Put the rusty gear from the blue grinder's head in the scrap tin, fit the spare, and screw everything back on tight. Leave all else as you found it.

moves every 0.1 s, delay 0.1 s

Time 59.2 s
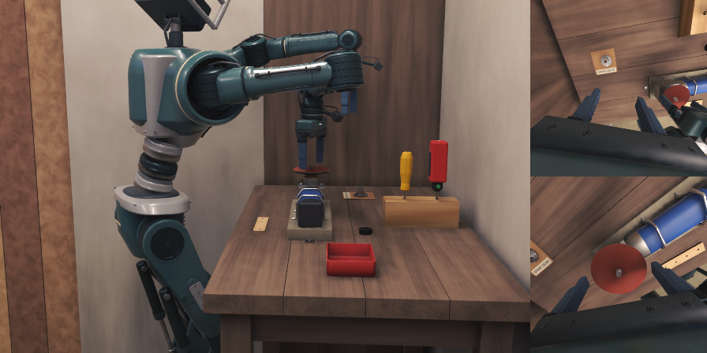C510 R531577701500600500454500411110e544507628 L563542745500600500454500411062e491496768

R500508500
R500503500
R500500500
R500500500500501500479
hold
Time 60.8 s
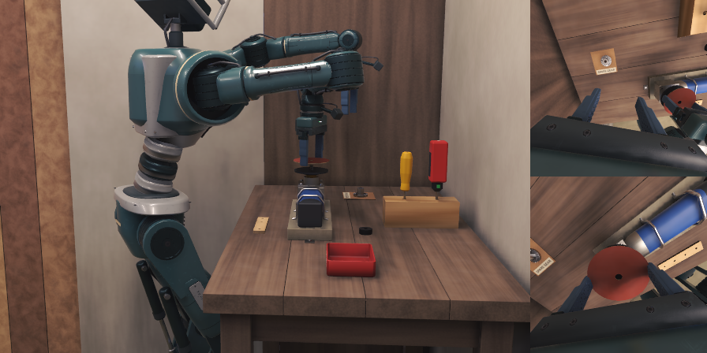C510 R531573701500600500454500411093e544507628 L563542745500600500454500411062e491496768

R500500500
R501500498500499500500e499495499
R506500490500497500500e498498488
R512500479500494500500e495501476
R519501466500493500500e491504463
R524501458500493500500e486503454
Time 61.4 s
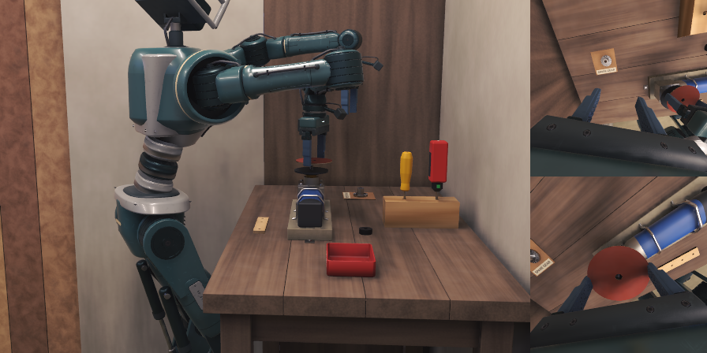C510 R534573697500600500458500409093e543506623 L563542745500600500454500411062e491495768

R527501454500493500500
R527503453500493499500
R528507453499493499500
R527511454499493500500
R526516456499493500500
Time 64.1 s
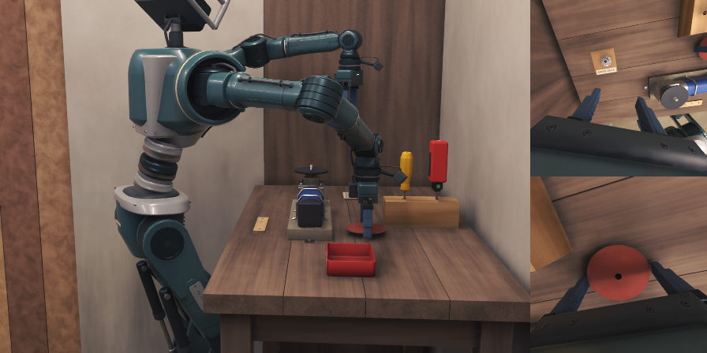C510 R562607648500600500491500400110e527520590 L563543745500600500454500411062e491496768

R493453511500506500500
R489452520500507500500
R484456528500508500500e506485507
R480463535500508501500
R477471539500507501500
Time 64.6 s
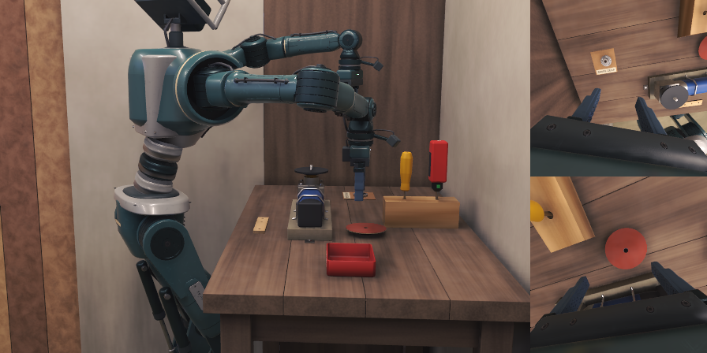C510 R557585656501600501481501402110e526515589 L563543745500600500454500411062e491496768

R475478543500507501500
R473483546500507500500
R473487547500507500500
R472490548500508500500e521488543
R472493547500508501500e519489546
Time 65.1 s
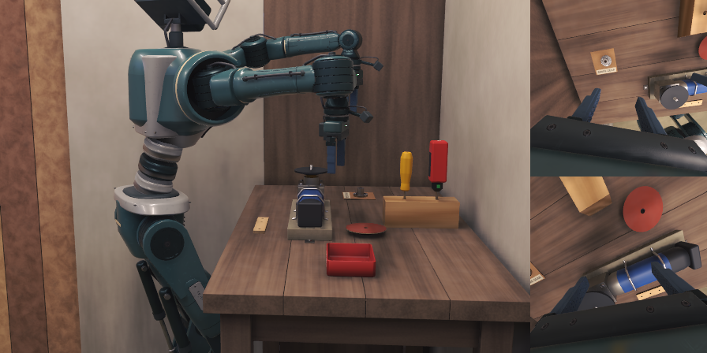C510 R546574676501600500469500405110e536509604 L563542745500600500454500411062e491496767

R473495546501507501500e515490547
R478498539501507501500
R483500529501507500500
R491500515500505500500
R497500505
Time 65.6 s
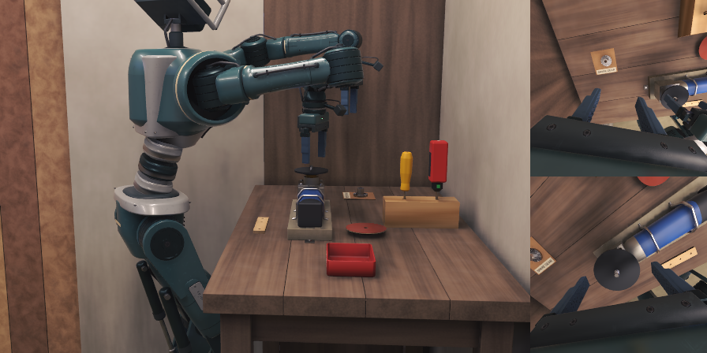C510 R532571700500600500456500410110e543505626 L563543745500600500454500411062e491496767

hold
hold
R501513500
R500524500
R500525500
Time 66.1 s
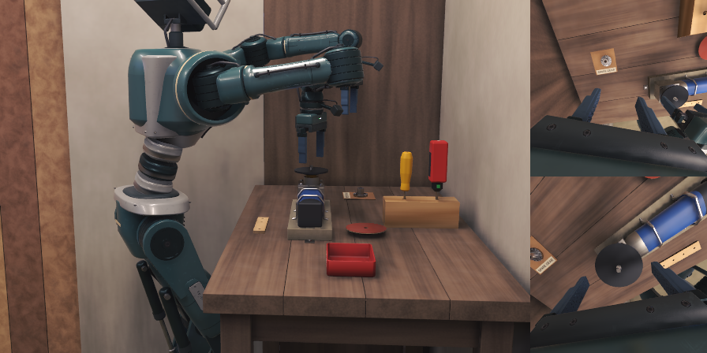C510 R531573701500600500454500411110e544506628 L563542745500600500454500411062e491496767

R500518500501500500500
R500509500
hold
hold
R500500500500500500472
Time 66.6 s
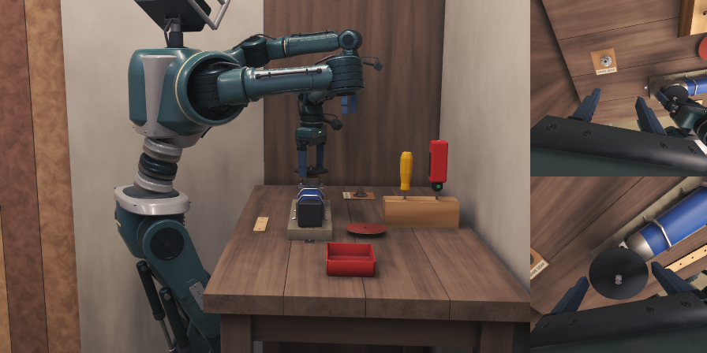C510 R531581701500600501454501411110e544510629 L563542745500600500454500411062e491496767

hold
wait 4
R500500500500500500492
hold
hold
hold
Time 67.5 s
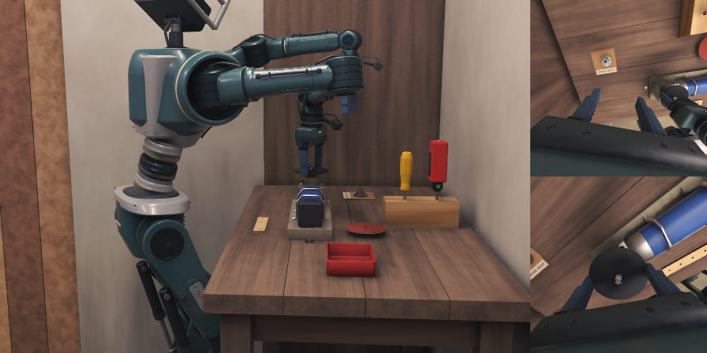C510 R531581701500600501454501411088e544510629 L563542745500600500454500411062e491496767

hold
R501491500
R501482500
R500477500
R499479500
R500486500
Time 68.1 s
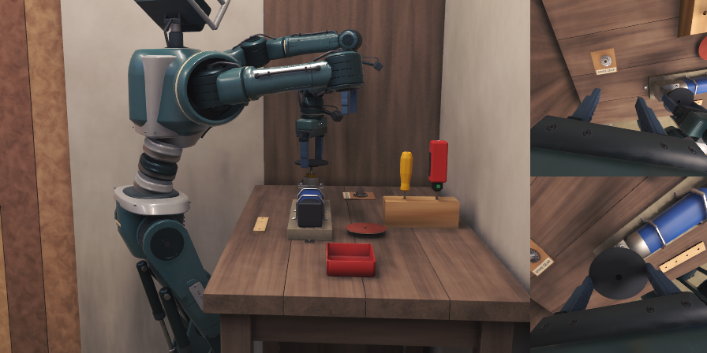C510 R531575701500600501454501411088e544507628 L563542745500600500454500411062e491496767

hold
R500499500
hold
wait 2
R512500497500496500500
R526500494500492500500
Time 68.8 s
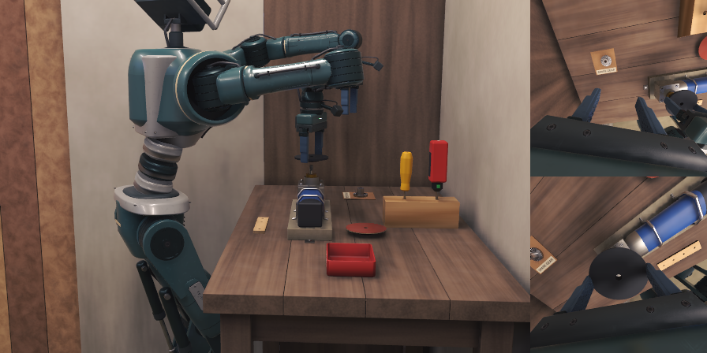C510 R531571701500600501454501411088e544506627 L563542745500600500454500411062e491496767

R541500490500490500500e498502488
R549502488500490499500e498503489
R550513488500490499500e499507492
R545526489500490499500
R535538492500490499500
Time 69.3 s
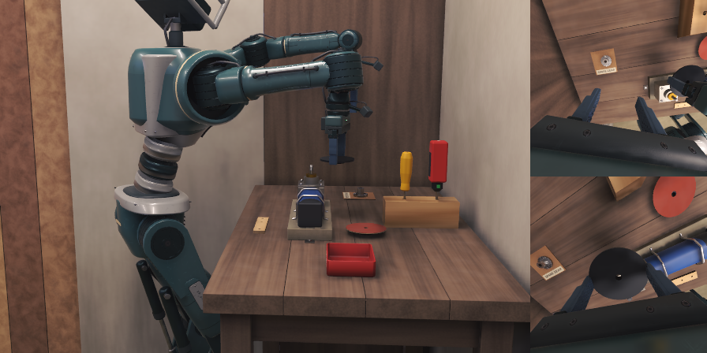C510 R551573696500600501469500405088e543508622 L563543745500600500454500411062e491495768

R523547495500491499500
R513554497500490500500
R508554499500490500500
R504547500500492499500
R501539500500494499500
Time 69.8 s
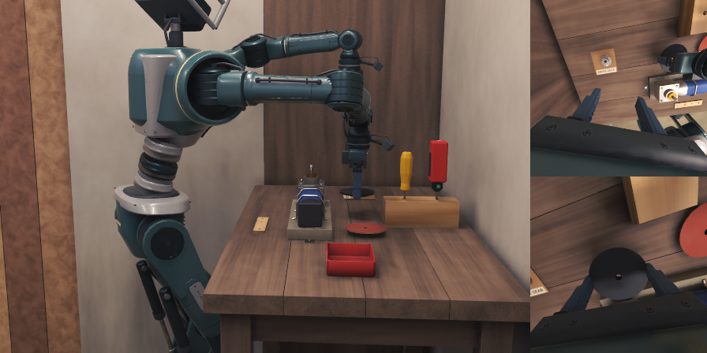C510 R563595694499600500485500401088e544520625 L563542745500600500454500411062e491495768

R500526500
R500514500
R500506500
Re501497503
hold
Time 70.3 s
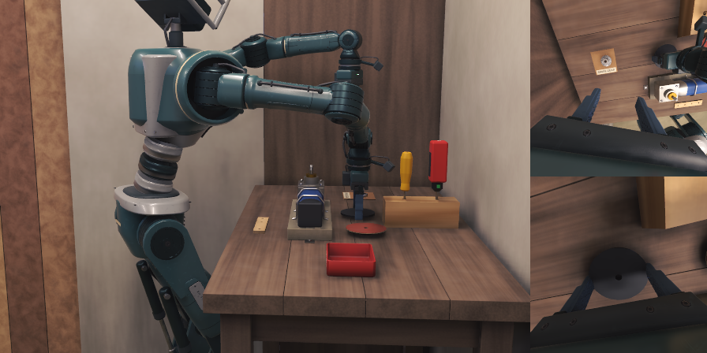C510 R563610694500600500492500400088e544526627 L563542745500600500454500411062e491495768

hold
R499501500500500500522 L500500500
hold
hold
hold
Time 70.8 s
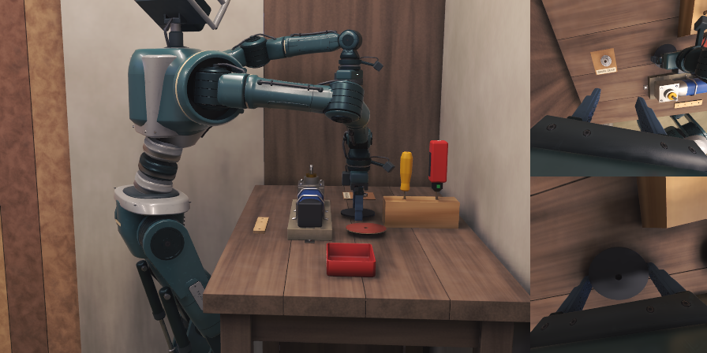C510 R563610694500600500492500400100e544525627 L563543745500600500454500411062e491496768

hold
hold
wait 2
R500488500
R500474500500500500460
R497459501500500500460
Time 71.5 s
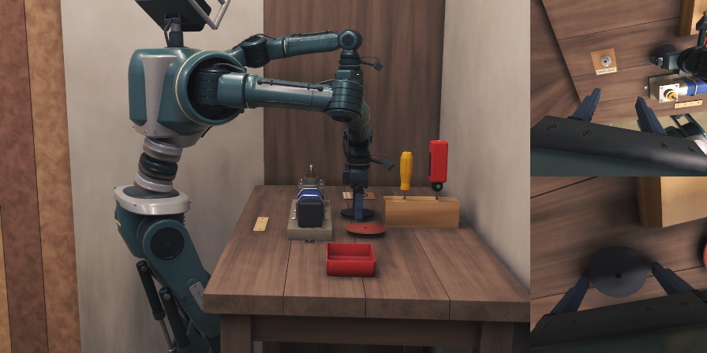C510 R563607694500600500492500400110e544524627 L563543745500600500454500411062e491496768

R493451501500500500460
R487447503500500500460
R479450504500500500460
R469456507500500501464
R462464509
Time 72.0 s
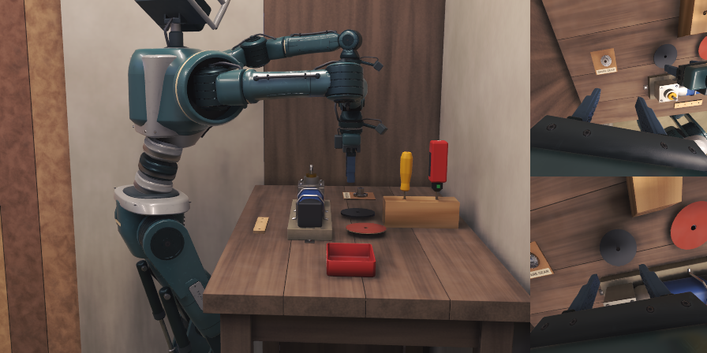C510 R556582695501600501492501400066e543513622 L563543745500600500454500411062e491496768

R454473511e500483508
R451482512e501486512
R458491510e501490514
R468497508e501494512
R482499504e501499507
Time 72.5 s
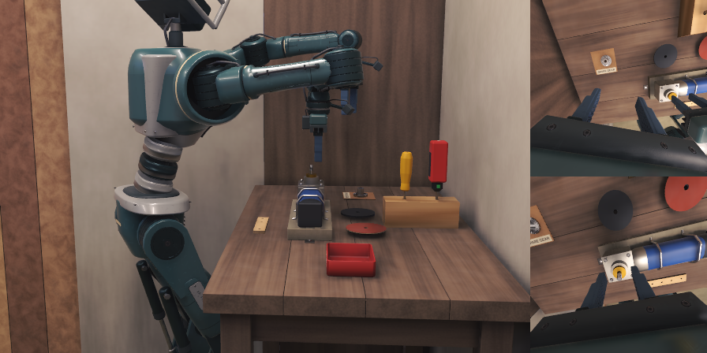C510 R534571700500600501492501400043e543506626 L563543745500600500454500411062e491495768

hold
hold
hold
R500509501
R500517501
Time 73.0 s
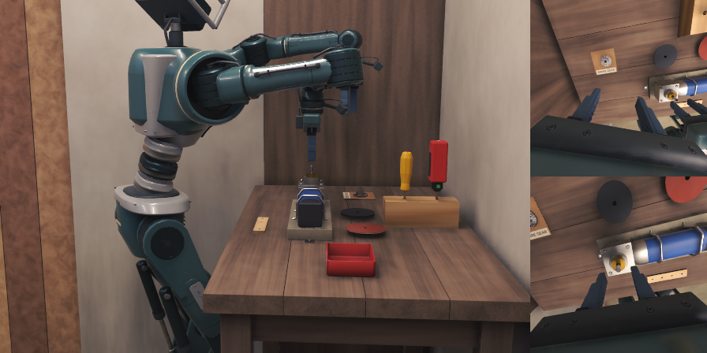C510 R531571701500600501492501400043e544505627 L563543745500600500454500411062e491495768

R500523500
R501523500
R500519500
R500512500
R500506500
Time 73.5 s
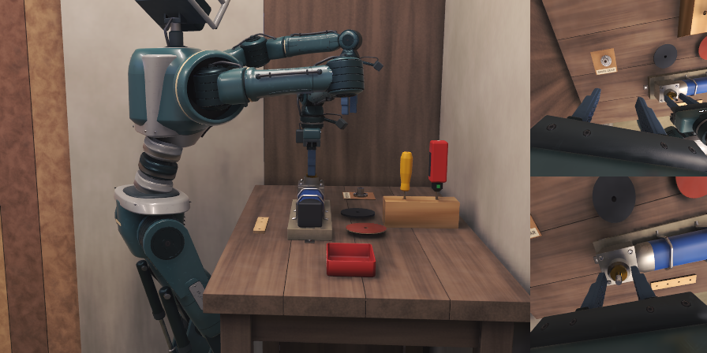C510 R531582701500600501492501400043e544510629 L563543745500600500454500411062e491495768

R500502500499500500500
hold
R500499500500499500460
R500499500500500500460
R500500500500500500460
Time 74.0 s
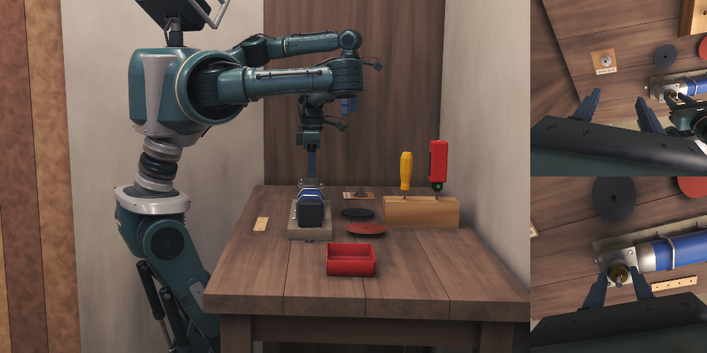C510 R531582701500600500492500400036e545511629 L563543745500600500454500411062e491495768

hold
hold
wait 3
R500489500
R500478500
R500472500
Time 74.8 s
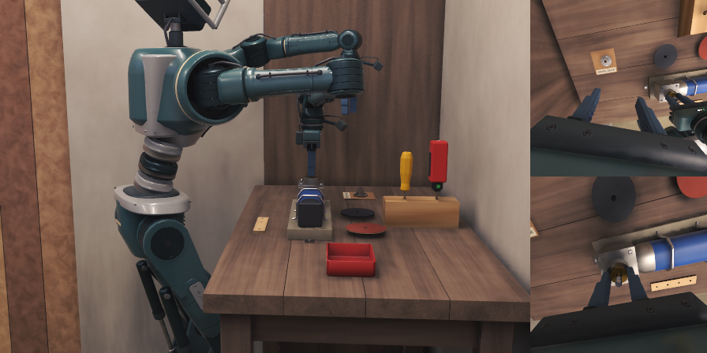C510 R531582701500600500492500400029e544511629 L563543745500600500454500411062e491495768

R500475500
R500484500e498489499
hold
hold
hold
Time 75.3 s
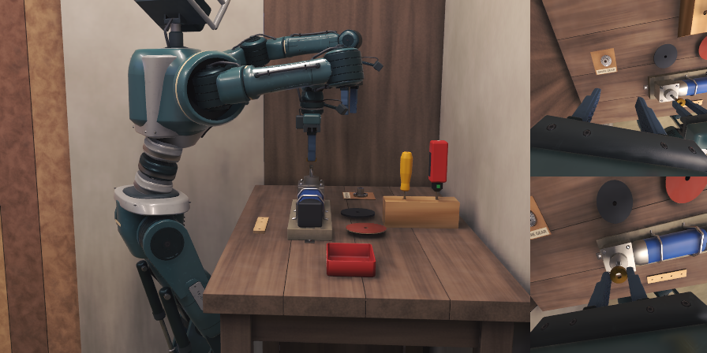C510 R531571701500600500492500400029e544505628 L563543745500600500454500411062e491496768

R502500489
R505500476
R508501461
R509502452
R509503448
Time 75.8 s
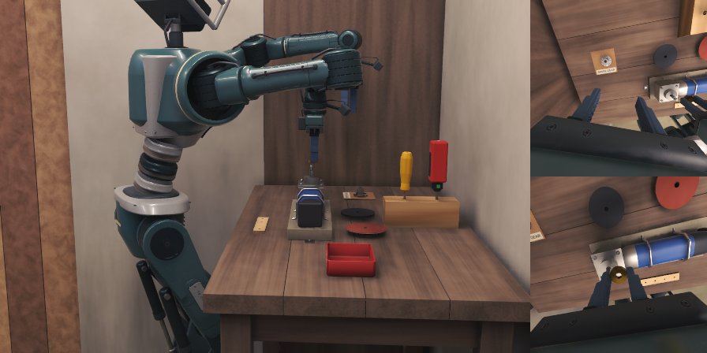C510 R533571692500600500492500400029e541506618 L563542745500600500454500411062e491496768

R510504447
R510505447e469506448
R510506447
R510507448
R510510447
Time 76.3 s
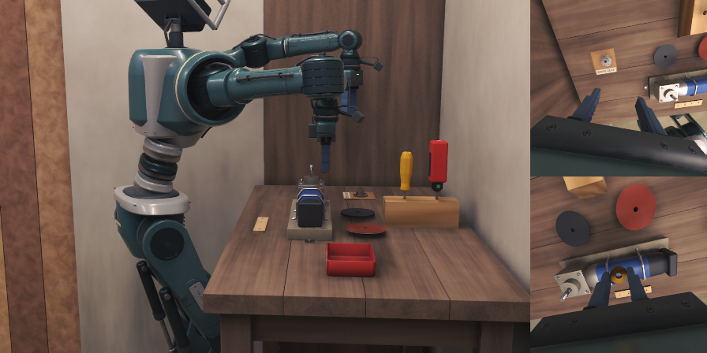C510 R538573665500600501492501400029e527511591 L563543745500600500454500411062e491496768

R510512448
R510514448
R510518450500500499500
R509522452
R509527455
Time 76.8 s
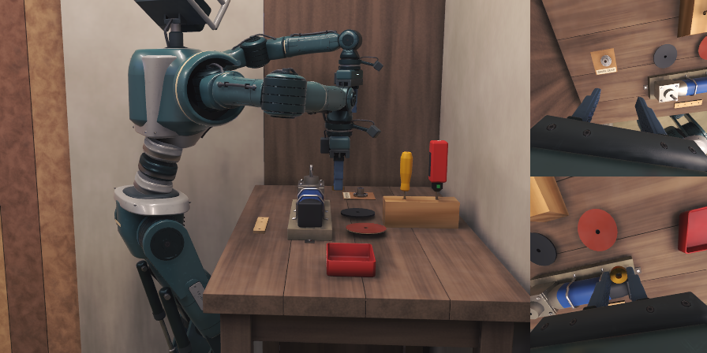C510 R543580638500600501492501400029e506518573 L563542745500600500454500411062e491496768

R508533460
R506540468
R505544476
R503541486
R501534495
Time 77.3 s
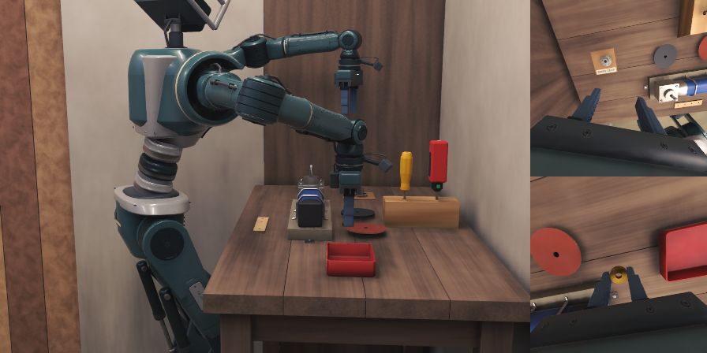C510 R547599619500600501492501400029e496520569 L563542745500600500454500411062e491496768

R500523500
R500513500
R500506500
hold
hold
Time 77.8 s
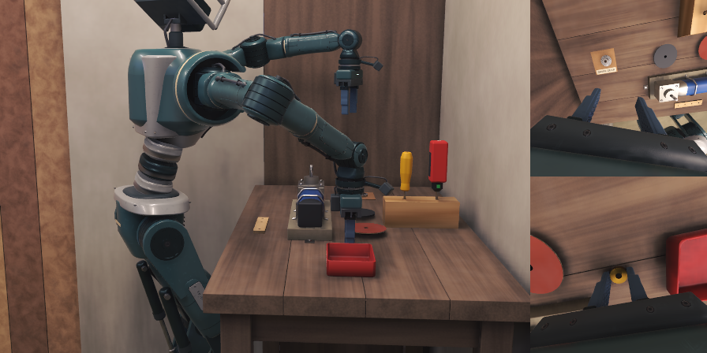C510 R547609617500600500492500400029e500520570 L562542745500600500454500411062e491496768

hold
R500502500500500500514
hold
hold
hold
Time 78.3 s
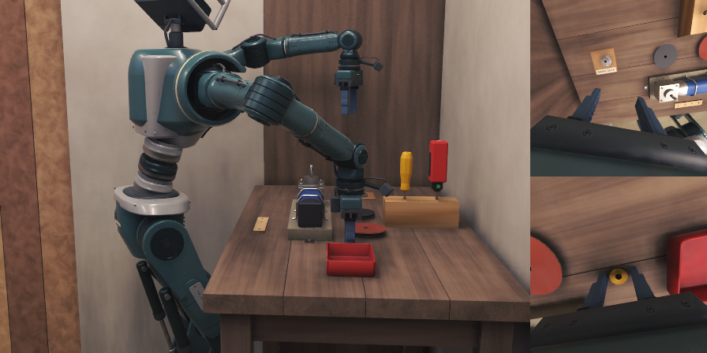C510 R547610617500600500493500400043e500520570 L563543745500600500454500411062e491496768

hold
hold
R500489500500503500500
R501476500500507500519
R502462502500512500500
R503454503500516500500e488502496
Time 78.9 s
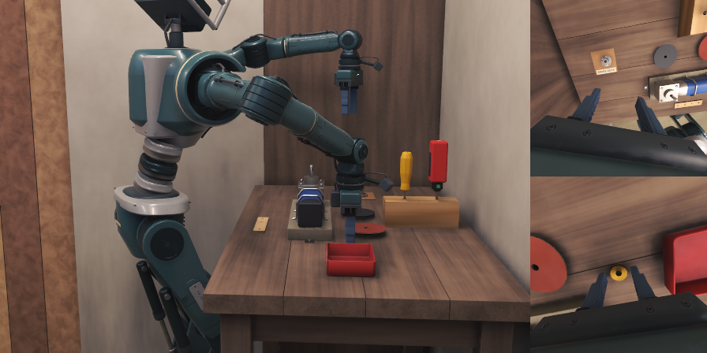C510 R547605617500600500488500401044e498520569 L563542745500600500454500411062e491496768

R506450505500518500500e493503499
R509450508500519501500e502501501
R513452511500520501500
R517454514500519500500
R522456517500519500500
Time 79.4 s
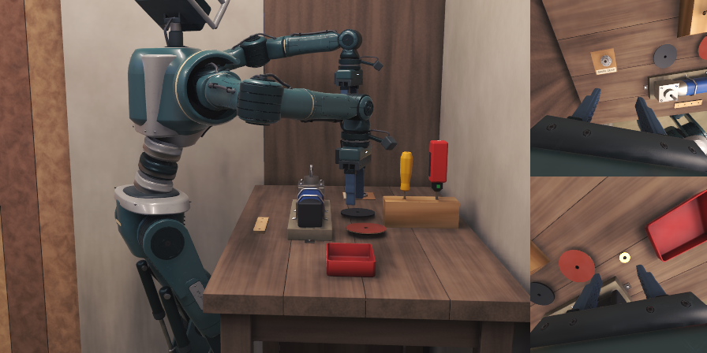C510 R551580621500600500457500410062e497520569 L563542745500600500454500411062e491495768

R525460520500519501500
R528464523500519501500
R531467525500519500500
R533472527500518500500
R535476529500518500500
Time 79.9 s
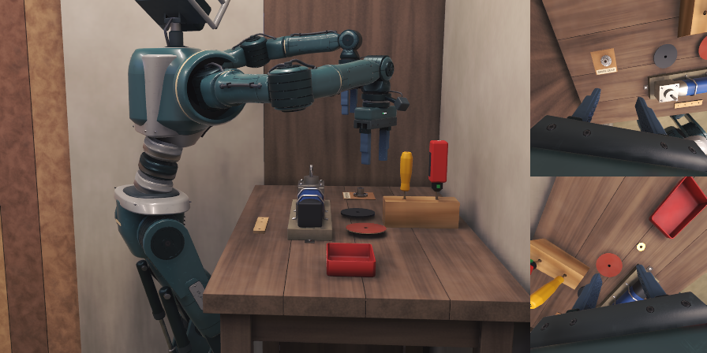C510 R565560631500600500429500430062e513513578 L563543745500600500454500411062e491495768

R536480530500519500500
R537483531500519499500e530484535
R539486531501519499500e529483539
R540488532501519499500
R540491532500519500500
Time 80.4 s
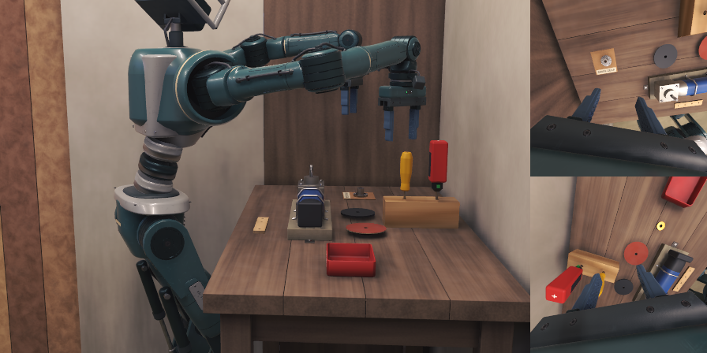C510 R584549647500600500409500458062e530505596 L563543745500600500454500411062e491496768

R539493532500519500500
R539495532500518499500
R539497531500518499500
R533499525500519499500
R524501519500518499500
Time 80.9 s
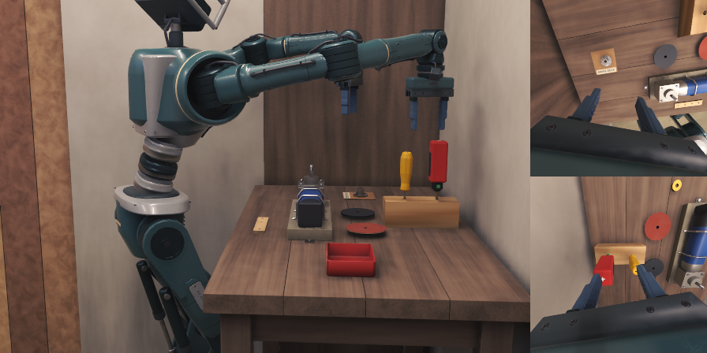C510 R604545664499600500400499491062e542501623 L563542745500600500454500411062e491495768

R513501509500511499500
hold
hold
hold
R501500500500500500500
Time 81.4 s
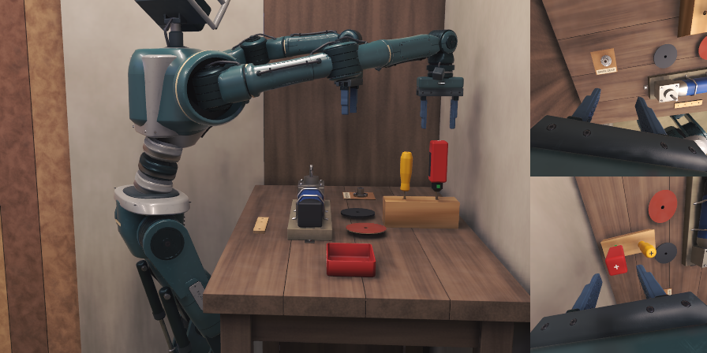C510 R610546669500600500400500508062e544502636 L563542745500600500454500411062e491496768

hold
R501507499
R502520498499500500500
R503535498
R502546499
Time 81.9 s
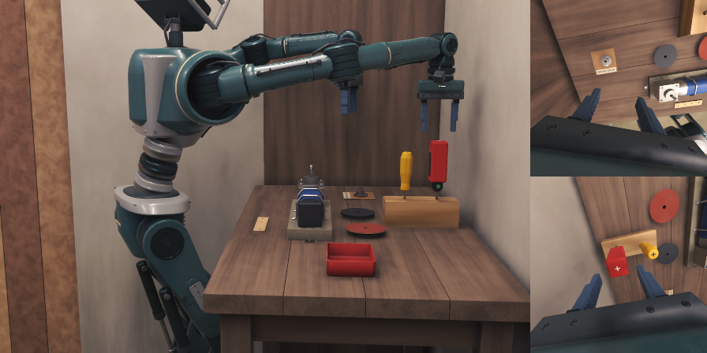C510 R611548669500600500400500508062e544503636 L563542745500600500454500411062e491496768

R501545500
R500534500
R500519500
R500507500
hold
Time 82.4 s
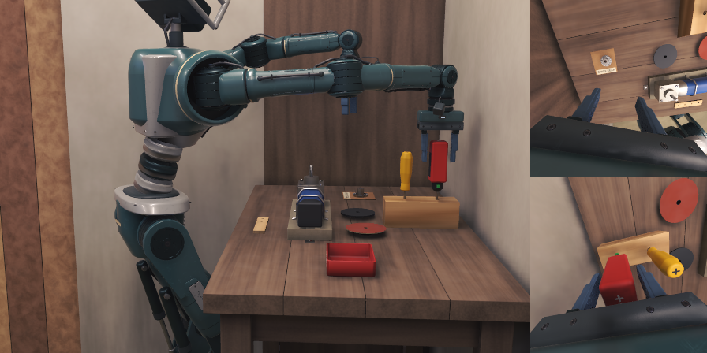C510 R612568668500600500400500508062e545512634 L563543745500600500454500411062e491496768

hold
R500500500500500500460
R500500500500500500460
R500500500500500500460
R500500500500500500460
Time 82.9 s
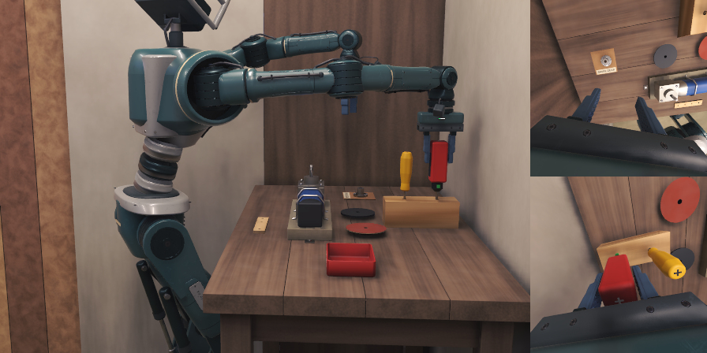C510 R612568668500600500400500508044e545512634 L563542745500600500454500411062e491496768

R500500500500500500460
R500500500500500500490
R500500500500500500490
R500500500500500500490
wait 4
R500488500 L499500490496501494516
R500475500 L496500478493502488500
R499458501 L490498466491502484500
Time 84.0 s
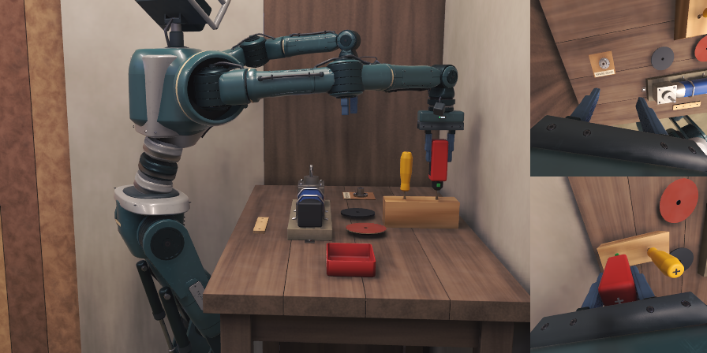C510 R612566668500600500400500508042e545512634 L563543742505600497453500412069e490495770

R499447501 L485498457490502484500
R499444500 L484499452490502484500e487494520
R497444500500502500500 L484499451490502485500e490493513
R493445500500505500500 L484499451491502485500
R489445500500507500500 L484499451491502485500
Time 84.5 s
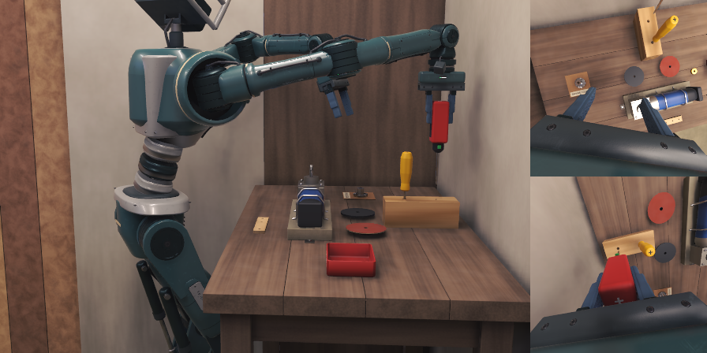C510 R611539669500600500401500510042e544500638 L555542719533592480450499413078e483492782

R483448499500507500500 L484500451490502485500
R477451499500507500500 L484501451490502485500
R469456499500508500500e489477475 L484501451491502484500
R461463499500508500500e487477467 L484502452491502484500
R454472498500508500500e482477459 L483504453490502485500
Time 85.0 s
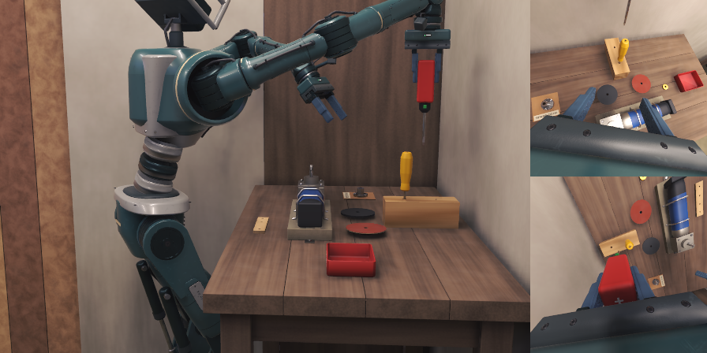C510 R601516668500600500402500522042e539488635 L548542696554577466447499415078e483490781

R449482498500508500500e478478458 L484507456490502485500
R446493498501508501500e478483459 L489509466490502484500
R446502499501508501500e481493461 L494509477491502485500
R448512500501508501500e485502464 L498505489494501491500
R451521500500507501500e488508468
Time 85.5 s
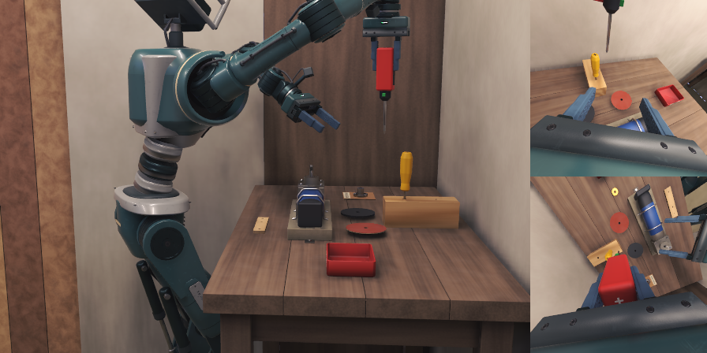C510 R572509667501600500407501537042e529479613 L541547675571552451443500418078e490500775

R459532499500507501500e492513473 L501499500500500499500
R467542499500508501500e495516477
R478549500501508501500e498518482
R485550500501508501500
R492542500500508501500
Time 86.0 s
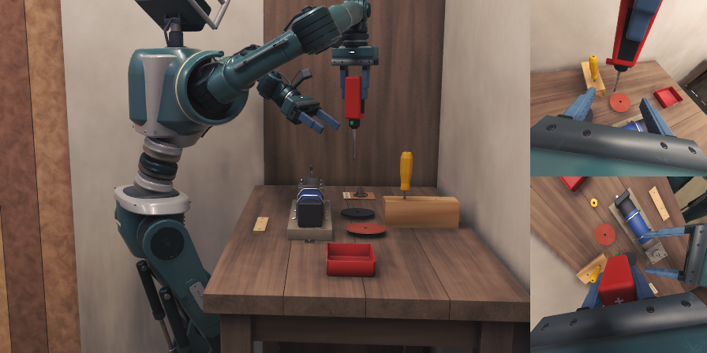C510 R555529667500600500413500550042e525485600 L541547675571550451443500418078e490502775

R496531500500507500500
R499516501500504500500
R500505500
L499500500
R500499500
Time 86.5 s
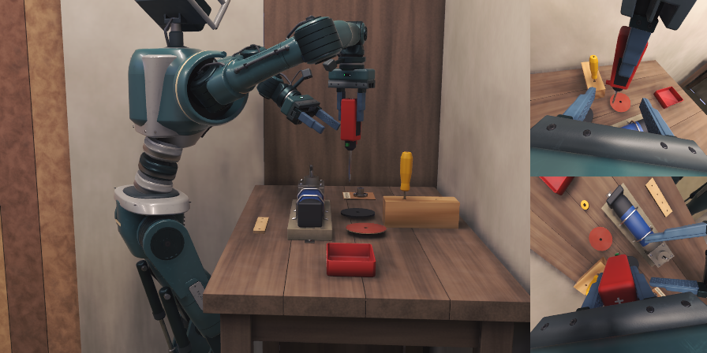C510 R554540667500600500418500557042e526490597 L541547675571550451443500418078e490502775

hold
hold
L509505496
L519510492
L528516486
L531519482
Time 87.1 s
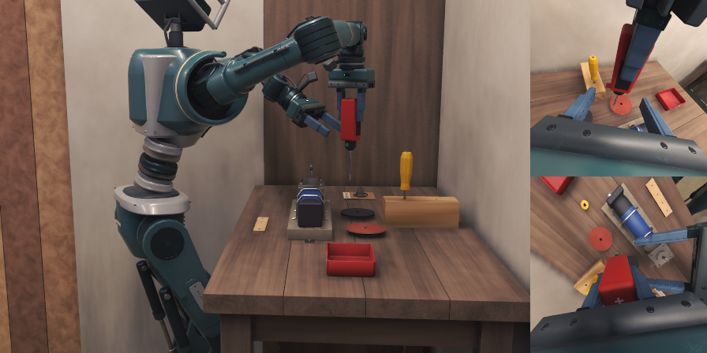C510 R554540667500600500417500556042e526490597 L546549673571550451443500418078e492504773

L525518483e509514477
L517513485e506508482
L506506488
L498502490
L494501490
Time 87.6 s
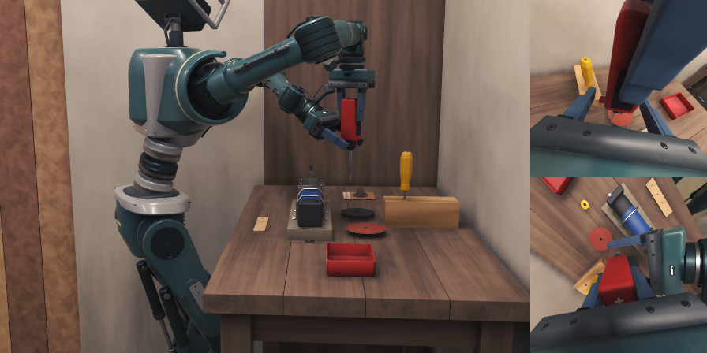C510 R554540667500600500417500556042e526490597 L555556665571550451443500418078e496510763

L494500491
L496500494
L496499498
L496496507
L493491516
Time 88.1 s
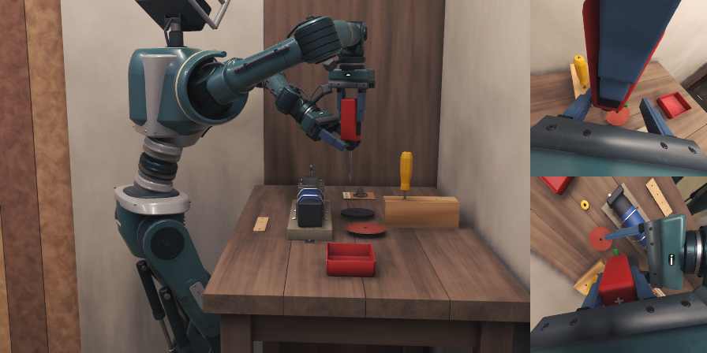C510 R554540667500600500417500556042e526490597 L553556662571550451443500418078e496511760

L483484521e492486525
L475480523e490483526
L475482520e490484523
L481486515e491487519
L490492508
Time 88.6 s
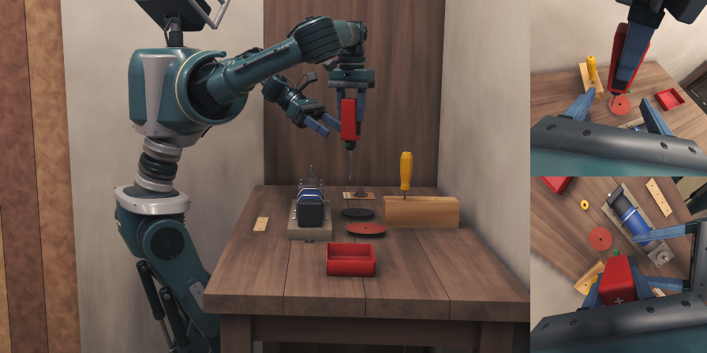C510 R553540667500600500417500556042e526490597 L544549672571550451443500418078e492505771

hold
hold
hold
L503497509504499506500
L506493520507498512500
L510490533509498515500
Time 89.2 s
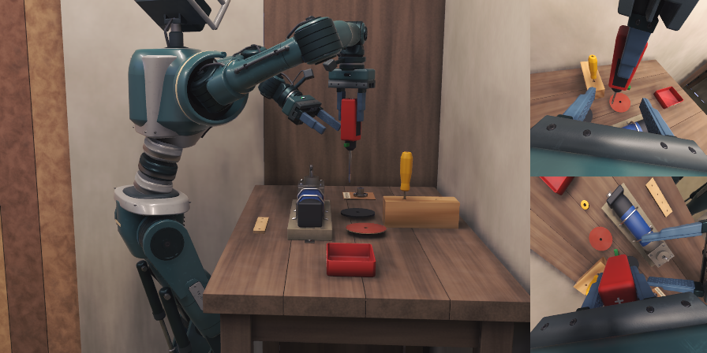C510 R554540667500600500417500556042e526491597 L542547675570553452444500417078e490501774

R499499502 L513493544509498516500
R495499509 L516496550509498516500
R489499519 L517498551509498516500
R482499530500501500500 L516500551509498516500
R477499538 L515500551509498516500
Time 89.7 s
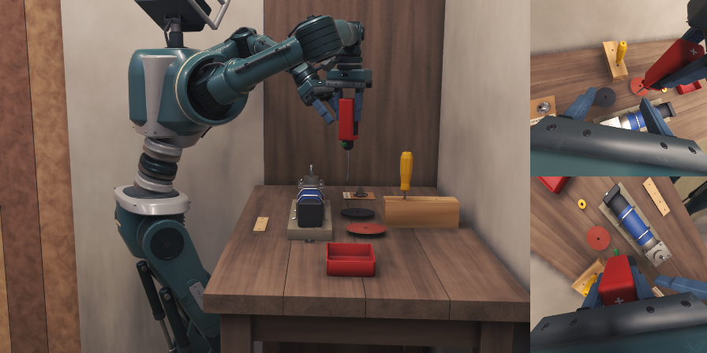C510 R551540670500600500417500556042e527489600 L550543697554577466447499415078e483488781

R474499542 L515501551509499516500
R475499541 L515501551510499516500e503503498
R480500534 L515501551510498516500e505502493
R485500525 L516501551510498515500e508504489
R492500513 L516502551510498515500e511506484
